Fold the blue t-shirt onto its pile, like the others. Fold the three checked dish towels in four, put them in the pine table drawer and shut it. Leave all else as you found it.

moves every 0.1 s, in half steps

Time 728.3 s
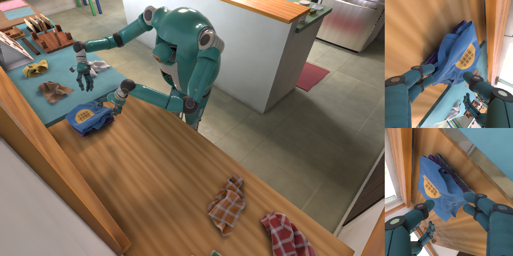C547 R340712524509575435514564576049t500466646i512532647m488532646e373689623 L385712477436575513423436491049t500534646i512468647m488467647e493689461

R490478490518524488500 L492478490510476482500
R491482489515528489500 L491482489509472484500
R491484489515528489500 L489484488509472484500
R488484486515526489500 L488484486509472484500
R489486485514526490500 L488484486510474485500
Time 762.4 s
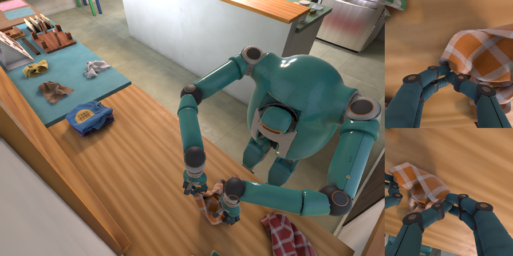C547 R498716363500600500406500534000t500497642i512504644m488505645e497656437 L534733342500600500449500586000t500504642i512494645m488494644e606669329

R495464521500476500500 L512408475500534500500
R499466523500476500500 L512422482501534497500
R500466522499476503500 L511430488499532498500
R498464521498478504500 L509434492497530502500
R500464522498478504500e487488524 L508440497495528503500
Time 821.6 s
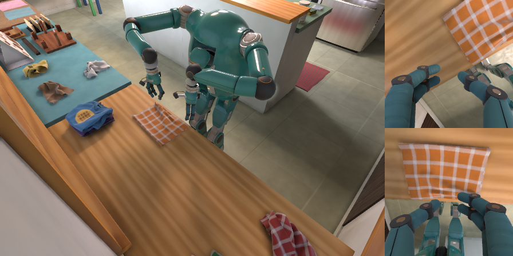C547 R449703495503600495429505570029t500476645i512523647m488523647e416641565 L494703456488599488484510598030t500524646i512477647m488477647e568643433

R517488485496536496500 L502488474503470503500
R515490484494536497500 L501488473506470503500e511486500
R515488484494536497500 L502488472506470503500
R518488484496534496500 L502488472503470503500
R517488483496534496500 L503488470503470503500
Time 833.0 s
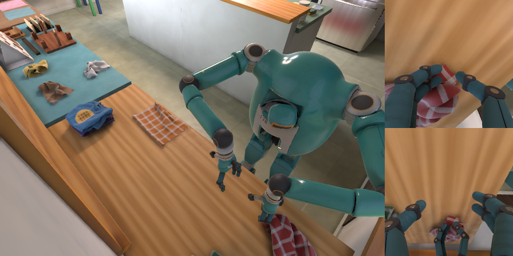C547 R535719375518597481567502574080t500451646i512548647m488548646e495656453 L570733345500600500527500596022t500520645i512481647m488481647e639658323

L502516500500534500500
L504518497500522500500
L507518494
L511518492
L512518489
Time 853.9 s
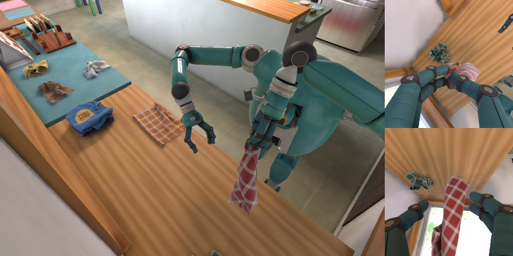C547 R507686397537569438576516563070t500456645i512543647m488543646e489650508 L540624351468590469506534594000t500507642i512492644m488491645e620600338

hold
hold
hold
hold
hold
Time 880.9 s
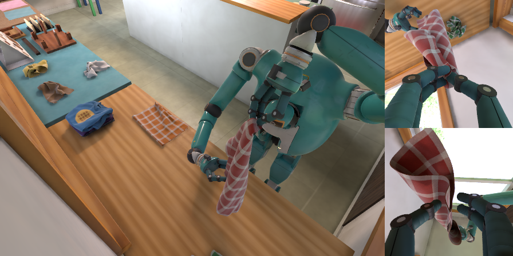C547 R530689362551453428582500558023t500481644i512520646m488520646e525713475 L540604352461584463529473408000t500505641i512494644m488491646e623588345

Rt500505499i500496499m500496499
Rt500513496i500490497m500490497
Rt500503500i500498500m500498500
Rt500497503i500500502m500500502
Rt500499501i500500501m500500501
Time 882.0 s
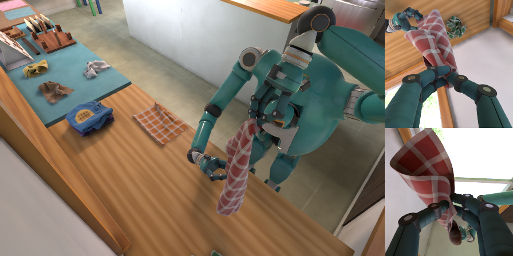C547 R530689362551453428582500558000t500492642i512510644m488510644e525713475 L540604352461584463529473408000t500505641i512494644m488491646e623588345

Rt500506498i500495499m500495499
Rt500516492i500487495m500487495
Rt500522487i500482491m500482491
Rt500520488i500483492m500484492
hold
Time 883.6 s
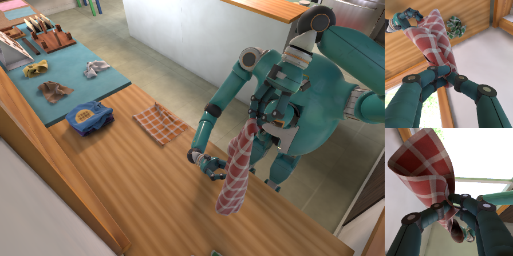C547 R530689362551453428582500558000t500496641i512507644m488506644e525713475 L540604352461584463529473408000t500505641i512494644m488491646e623588345

hold
hold
R495488504514498509500 L503512498499506496500
R490478510526496518500 L505526494498514491500
R488472514530496523500 L507532492497516490500
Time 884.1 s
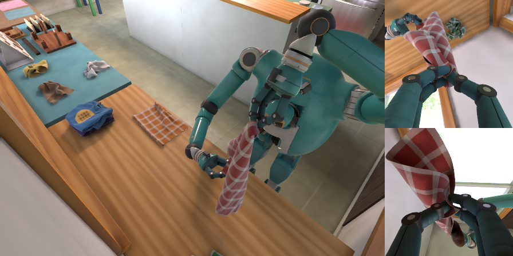C547 R529687363555464425581500559000t500496641i512507644m488506644e519709479 L541607351461585464524471407000t500505641i512494644m488491646e624590344

R488472514530496523500 L507534492497514490500e509510488
R488468514531496524500 L508532491499514488500
R488468514532496523500 L508534491499516488500
R486468515531496522500 L507538490499516488500
R488466514530496523500 L507536490499516488500
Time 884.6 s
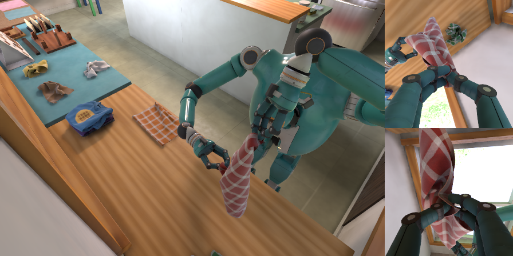C547 R525680367561499421579500561000t500496641i512507644m488506644e498687487 L543616349466588468507468406000t500504641i512494644m488491646e626593340

R488464514528496524500 L508536491500518490500
R486462515527496522500 L508538491498520491500
R485462516527496522500 L508540491497520490500
R485460516527498522500 L507542490499520488500
R483458518527498522500 L507542490499520488500
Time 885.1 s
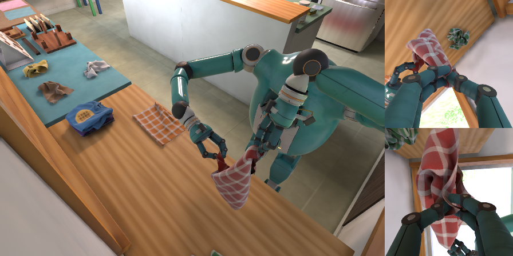C547 R521670372560531426578500563000t500496641i512507644m488506644e488659489 L545627346469591472487467407000t500504641i512494644m488491646e628599336

R483458518527496522500 L510544490499522488500
R483456518528496524500 L510544490499522488500
R483454518528498524500 L509546488497520490500
R482450516527498522500 L509548488497520490500
R480452517527498522500 L507548490499522488500
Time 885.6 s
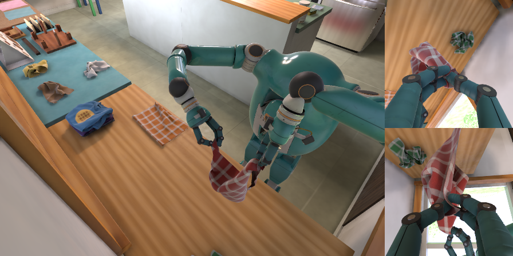C547 R516658377551560439576500565000t500497641i512507644m488506644e487636486 L548640343474593476465468412000t500504641i512494644m488491646e630605332

R482450519527498522500 L507550490499522488500
R483452518526498521500m500483492 L510548490497520490500
R490470513516498515500 L508530494498512494500
hold
R498500501t500519488i500483492m500483491
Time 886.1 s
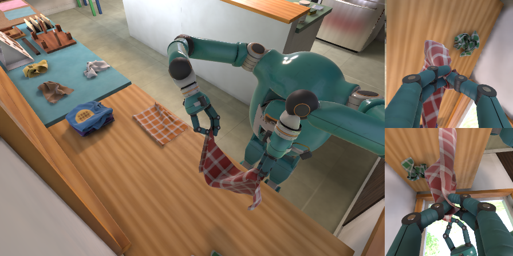C547 R512649381542577451576500566000t500497641i512506644m488506644e489624481 L550649342477595478451470418000t500504641i512494644m488491646e631609330

hold
hold
R502500499
R502500499
R500502497
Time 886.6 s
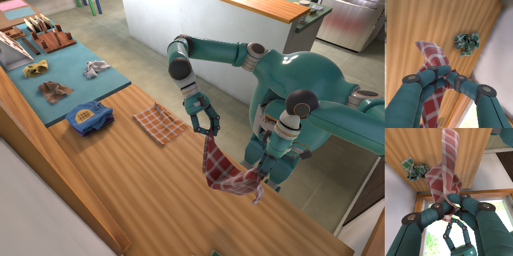C547 R512649381542577451575500566000t500497641i512506644m488506644e489625481 L549649342477595479451470418000t500504641i512494644m488491646e631609330

hold
hold
hold
hold
hold
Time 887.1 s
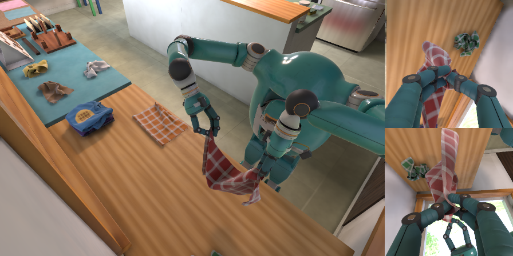C547 R512649380542577451575500566000t500497641i512506644m488506644e489625480 L549649342477595478451470418000t500504641i512494644m488491646e631609330

hold
hold
hold
hold
hold
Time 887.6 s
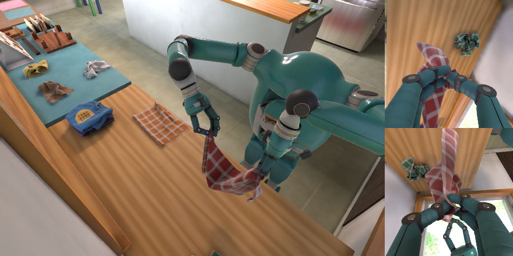C547 R512649380542577451575500566000t500497641i512506644m488506644e489625480 L549649342477595478451470418000t500504641i512494644m488491646e631609330

hold
hold
hold
hold
hold
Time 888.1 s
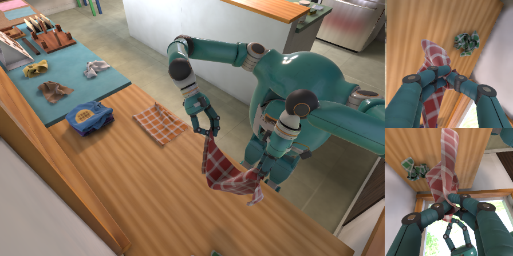C547 R512649380542577451575500566000t500497641i512506644m488506644e489625480 L549649342477595479451470418000t500504641i512494644m488491646e631609330

hold
hold
hold
hold
hold
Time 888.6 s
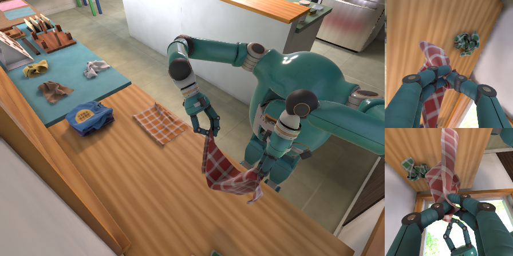C547 R512649380542577451575500566000t500497641i512506644m488506644e489625480 L549649342477595479451470418000t500504641i512494644m488491646e631609330

hold
hold
hold
hold
hold
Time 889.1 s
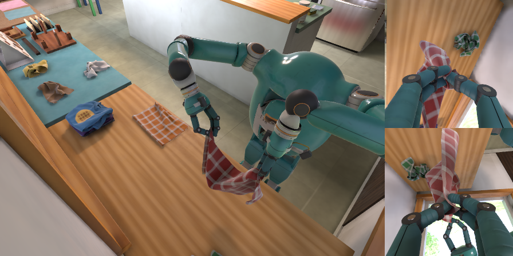C547 R512649380542577451575500566000t500497641i512506644m488506644e489625480 L549649342477595479451470418000t500504641i512494644m488491646e631609330

hold
hold
hold
hold
hold
R504478495500498510500 L496524501507506502500
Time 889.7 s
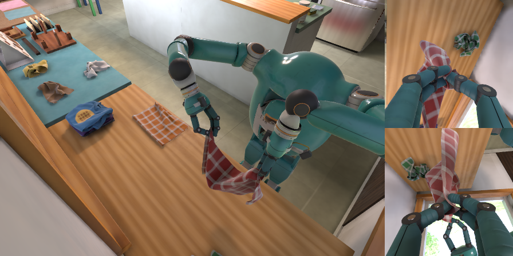C547 R512649380542577451575500566000t500497641i512506644m488506644e489625480 L549649342477595478451470418000t500504641i512494644m488491646e631609330

R506456488501498522500 L494550502512512503500e512528486
R508448484502498526500 L497558502515514504500e516530485
R506450485500500527500 L496556505516514505500
R504452489499500526500 L494552505516514505500
R506454491499498526500 L494550505517514502500
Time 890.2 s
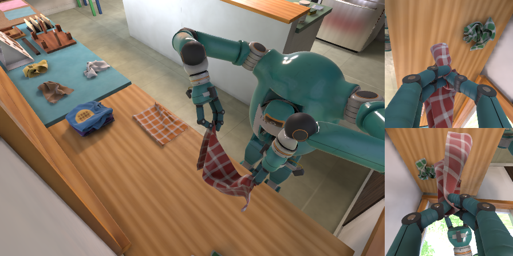C547 R513637377525584452573517567000t500497641i512506644m488506644e493614474 L548663343472596495442479421000t500504641i512494644m488491646e634618326

R506456491500498527500 L495546504517514502500i500517491
R508458491500498527500e522454483 L497546502516514505500
R510458493502498523500 L497544502514512505500
R508456494503500520500 L498544507511508504500
R506454495503500520500 L499544508509508506500
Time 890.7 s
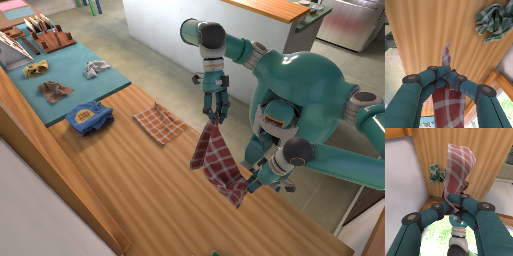C547 R515625375506588453566532568000t500497641i512506644m488506644e498603469 L547676345469594511434487426000t500504641i512494644m488491646e637627323

R506458495504500522500 L502544509509508506500
R506460495504500522500 L502540509511506504500
R506464495503498520500 L503534508511506504500
R505474496503498520500 L502526506509508506500
R503484498503500520500 L501518504509506506500i500517492
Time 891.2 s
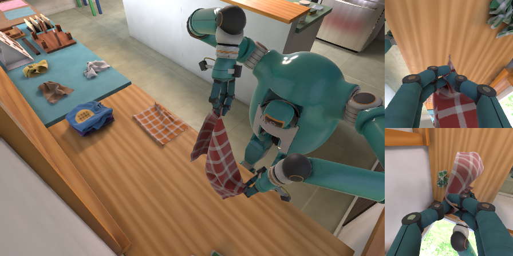C547 R516615374489589456558542570000t500497641i512506644m488506644e505595464 L547686347466591522430490430000t500504641i512494644m488491646e640635322

R502492499501498514500 L500508500508504504500t500487493i500512495m500515493
R502498499 Lt500502501i500499500m500503498
R500500500501496502500 L500500500501500502500t500512504i500491502m500494501
R498500501501496502500 L500502500501500502500t500513504i500491502m500493501
R500500500501496502500 L502502499504500502500t500516503i500487502m500488501
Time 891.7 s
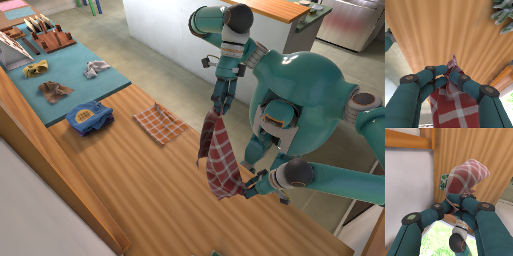C547 R516614374483589457553545572000t500497641i512506644m488506644e506593464 L547687347464590526429491431008t500513644i512488646m488488646e641637321

R500500500501496502500 L503500498t500506501i500494501m500495501
R500500500501496502500 L503500498501500502500t500508500i500491500m500492500
R500500500500496503500 L503500498501500502500t500503500i500496500m500496500
R500500500500496503500 L503500498502500503500t500508500i500492500m500491500
R500500500501494502500 L502500496t500503500i500497500m500496500
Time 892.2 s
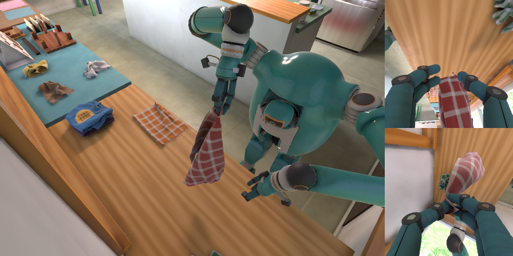C547 R516614374483589457550545574000t500497641i512506644m488506644e506593464 L548687347462588528429492430030t500524646i512477647m488477647e643637321

R500500500502492503500 L502500496502500503500t500506500i500494500m500494500
R500500500501492504500 L502498496504500502500t500503500i500497500
R500500500501490504500 L505498496504500502500t500504500i500495500m500496500
R500500500501490504500 L505498496502500503500t500503500i500497500m500497500
R500500500502494503500 L503498498
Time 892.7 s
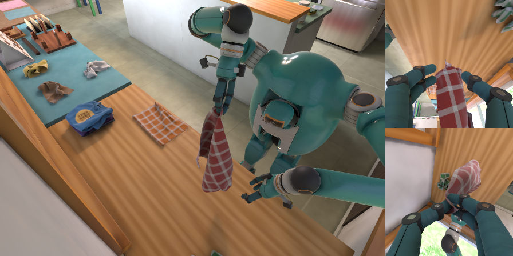C547 R516614374484589457542546578000t500497641i512505644m488506644e506594464 L548686346460587530429492430043t500531646i512470647m488470647e646638321

hold
hold
hold
hold
hold
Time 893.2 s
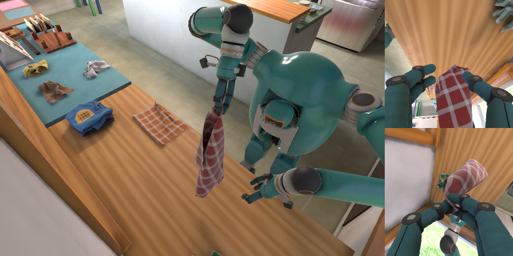C547 R516614374484589457541546579000t500497641i512505644m488506644e506594463 L549686346460586530429492430045t500532646i512470647m488470647e646638321

R498500501 L501500502
hold
hold
hold
hold
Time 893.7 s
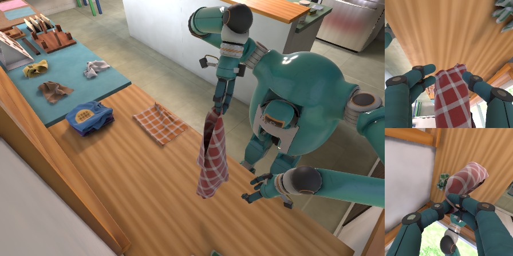C547 R516614374484589457541546579000t500497641i512505644m488506644e506594463 L549686346460586530429492430045t500532646i512470647m488469647e646638321

hold
hold
hold
hold
R500498500
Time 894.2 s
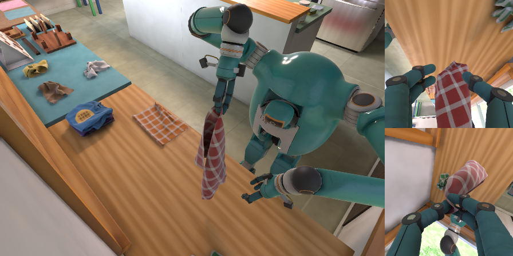C547 R516614374484589457541546579000t500497641i512505644m488506644e506594463 L549686346460586530429492430045t500532646i512470647m488469647e646638321

hold
hold
R500500500500486507500 L508494497502500503500
R499500498502470513500 L512488493505500506500
R500500500505466516500 L514486492506500508500
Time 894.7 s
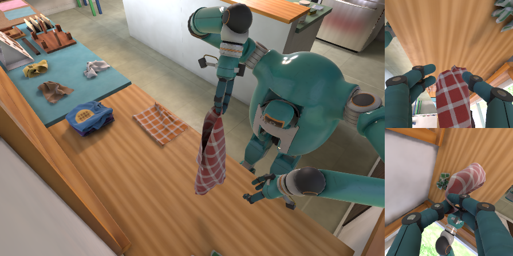C547 R515614374484588456530547583000t500497641i512505644m488506644e506594464 L550685345458585532429491430045t500532646i512470647m488469647e649638321

R502500499505466516500 L514488492506500508500
R502500499502466516500t500520488 L514490492506500508500
R500500500502464516500 L512488493504500509500
R498500501505466516500 L512488493504500509500
R500500500505466516500m500482491 L512490493506500508500
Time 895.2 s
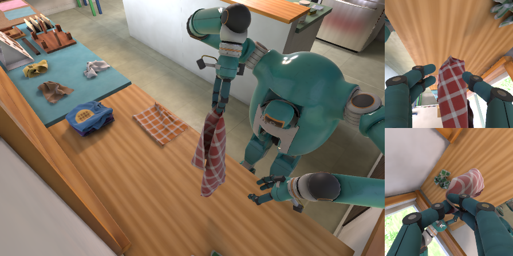C547 R515614374485588455495545589000t500497641i512505644m488506644e504596464 L554682343451580536430489429045t500532646i512470647m488469647e656639321

R502500499504466515500 L511492494506500508500
R499500498504466515500 L508494494506500508500
R497500500502466516500 L506492495506500508500
R500500500503466518500 L506494495506500508500
R501500502505466516500 L506496495505500506500
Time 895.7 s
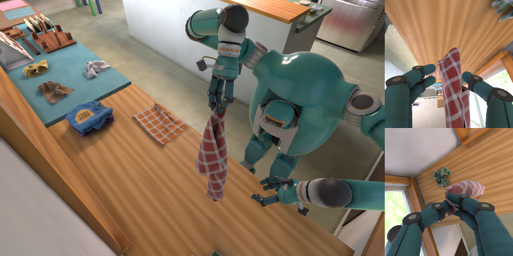C547 R515614374486587453460539583000t500497641i512505644m488506645e503597464 L556679342445574540431487429045t500532646i512470647m488469647e662640322

R502500499504468515500i500484492 L504496495504500505500
R500500500502468516500 L502494496504500505500
R498500501502468516500i500484491e499498506 L502496496506502505500
R498500501502468516500i500484491 L505496496506502505500
R500500500502468516500 L503496498505500504500
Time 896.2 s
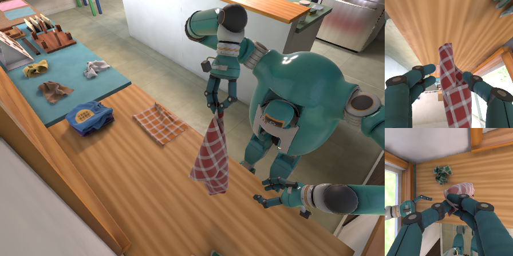C547 R516614374488587451432528567000t500497641i512505644m488507645e503598465 L557678341442569544431487429045t500532646i512470647m488469647e664641322

R500502500503468518500 L503498498505500504500
R500500500503468518500 L502498496504500505500
R500500500502468516500 L502498496504500505500
R500500500502470516500 L503496498505500504500e507498502
R500500500502470516500 L503498498505500504500e507498502
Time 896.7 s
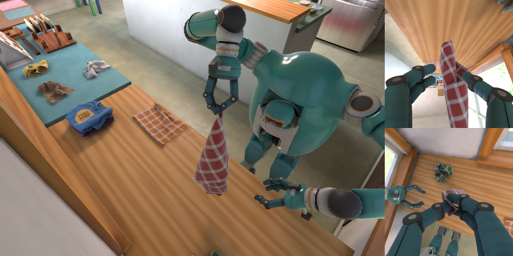C547 R515614374489586450412514545000t500497641i512505644m488507645e502599465 L557677340440565546432488428045t500532646i512470647m488469647e666642323

R501498502503468518500 L502498499505500506500
R498502501505468516500 L502502499505502506500
R500500500502468516500 L502500499505502504500
R500500500502468516500 L500500500505500504500
R500500500502468519500 L498500501504500505500
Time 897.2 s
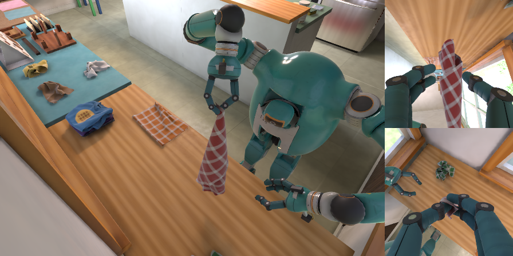C547 R516614374490586449401498516000t500497641i512504644m488507645e501600465 L558677340437560550432488428045t500532646i512470647m488469647e667643323

R500498500502466519500 L500500500504500505500
R500498500502466519500 L502500499505500504500
R500500500502468519500 L502500499505500504500
R500500500502468519500 L500500500504500505500
R498500501502468519500 L500502500504500505500
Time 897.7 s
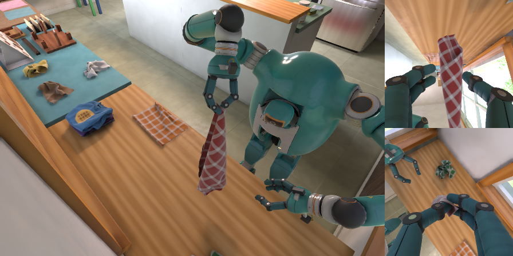C547 R516614374491585448403480485000t500497641i512505644m488507645e501602465 L558677340435555552432488428045t500532646i512470647m488469647e669645323

R498500501503466518500m500481490 L500502500504502505500
R500500500503466518500 L499500498505502504500
R502500499502468519500 L500500500505500504500
R502500499502468519500 L500502500504500505500
R500500500502468519500 L500500500504500505500
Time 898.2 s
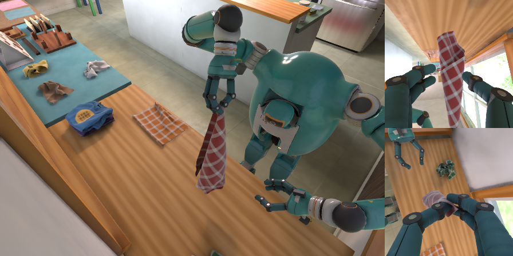C547 R516614374492585447417465456000t500497641i512504644m488507645e500603465 L558677340433551554432488428045t500532646i512470647m488469647e669647323

R500500500501480512500 L500500500
hold
hold
hold
hold
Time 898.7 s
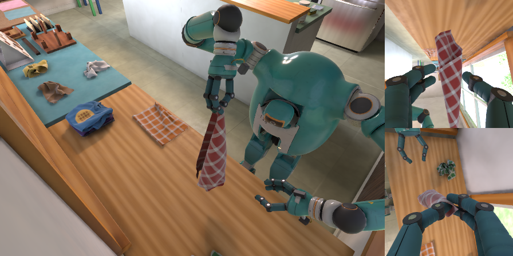C547 R516614374492585447423461449000t500498641i512504644m488507645e500603465 L558677340433549555432488428045t500532646i512470647m488469647e669648324

hold
hold
E496497
E481485
E464471
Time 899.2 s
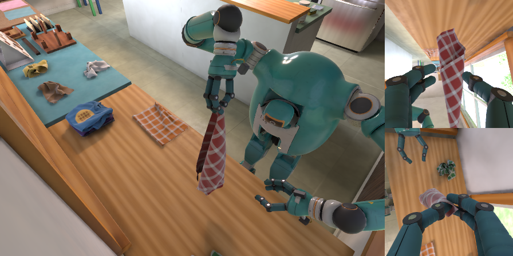C547 R516614374492585447423461449000t500498641i512504644m488507645e500603465 L558677340433549555432488428045t500532646i512470647m488469647e669648324

E457466
E469475
hold
hold
hold
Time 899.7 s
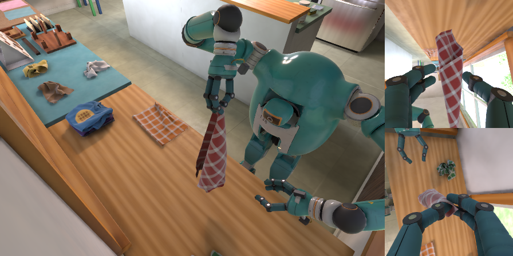C547 R516614374492585447423461449000t500498641i512504644m488507645e500603465 L558677340433549555432488428045t500532646i512470647m488469647e669648324

hold
hold
hold
hold
hold
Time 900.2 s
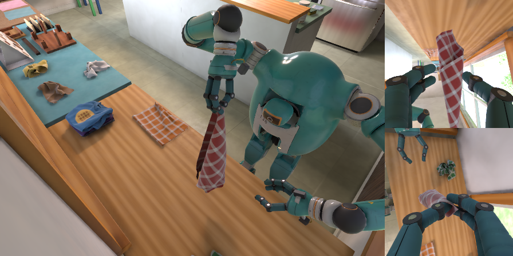C547 R516614374492585447423461449000t500498641i512504644m488507645e500603465 L558677340433549555432488428045t500532646i512470647m488469647e669648324

hold
hold
hold
hold
hold
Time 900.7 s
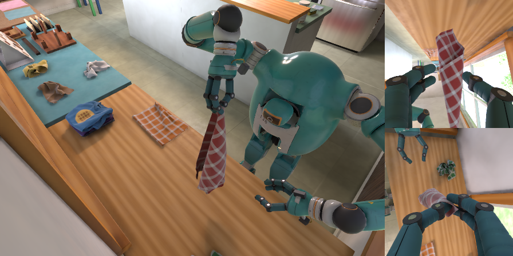C547 R516614374492585447423461449000t500498641i512504644m488507645e500603465 L558677340433549555432488428045t500532646i512470647m488469647e669648324

hold
hold
hold
hold
hold
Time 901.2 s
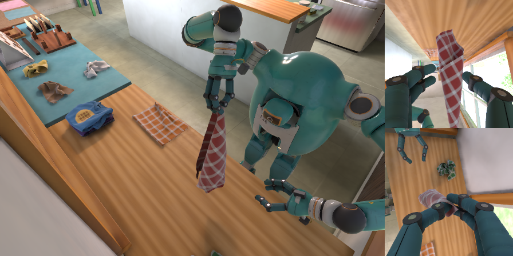C547 R516614374492585447423461449000t500498641i512504644m488507645e500603465 L558677340433549555432488428045t500532646i512470647m488469647e669648324

hold
hold
hold
hold
hold
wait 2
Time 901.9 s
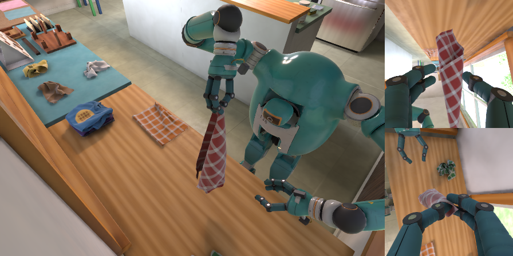C547 R516614374492585447423461449000t500498641i512504644m488507645e500603465 L558677340433549555432488428045t500532646i512470647m488469647e669648324

hold
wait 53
R497500503500512494500 L500500506
R496500504498524487500 L500502508
R496500504498530484500 L500502511499498501500
R496500504498530484500 L499502510
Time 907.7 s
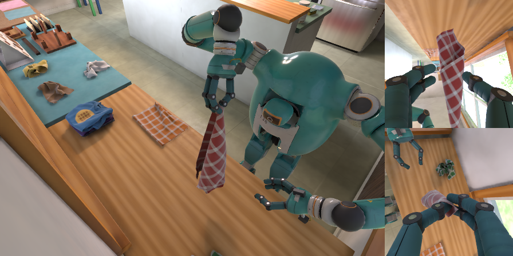C547 R515614374491585447416466459000t500497641i512504644m488507645e500603465 L558677341433549555432488427045t500532646i512470647m488469647e670648324

R496500504498530484500 L499500510500498503500
R496500504500530483500 L499502510
R497500503500530483500 L499502510499498501500
R497500503500530486500i500483491 L500502511
R496500504500532486500 L499500513499500501500
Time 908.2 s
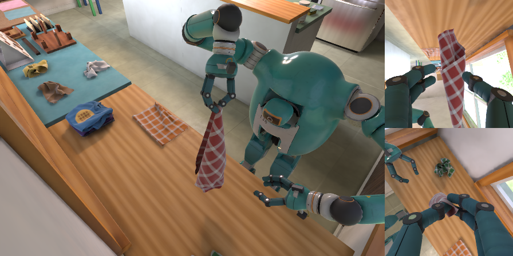C547 R514614375489586449403481488000t500498641i512505644m488506645e500602466 L557677345431549553434486426045t500532646i512470647m488469647e671648324

R496498504498532484500t500520488 L498502511499500501500
R496500504498530484500 L499502510499498501500
R496500504498530484500 L497502509
R496500504498530484500t500520487m500481490e503490506 L497502509499498501500
R497500503498530484500 L498500511
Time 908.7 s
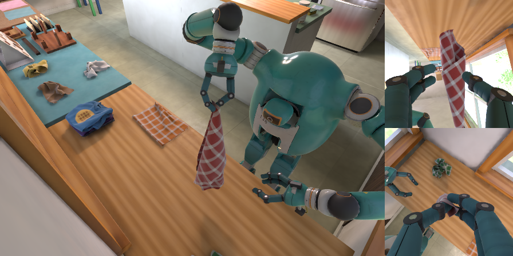C547 R513614377487586451402495517000t500498642i512505645m488506645e501600467 L556678347429548552435484426045t500532646i512470647m488469647e672647324

R497500503498530484500 L499500510499500501500
R496498504498530484500 L497500509500498503500
R496500504500530486500 L497502509503494503500
R496500504498530487500 L497502509507492504500
R496500504497532489500 L499502507510490504500
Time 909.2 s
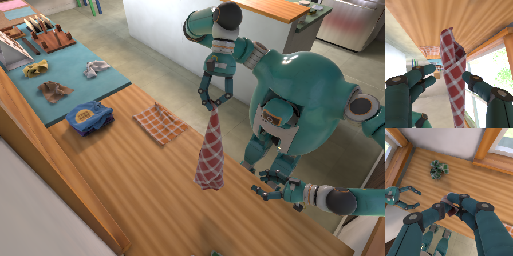C547 R512614378486587453411509544000t500498642i512505645m488506645e501599467 L556678350426546550438484423045t500532646i512470647m488469647e673648324

R496500504495532487500 L497502509510490504500
R496498504495532487500 L497502509509490505500
R496500504498532487500 L497502509509490505500
R496500504498530487500 L497502509510490504500
R497500503497530489500 L497502509510490504500
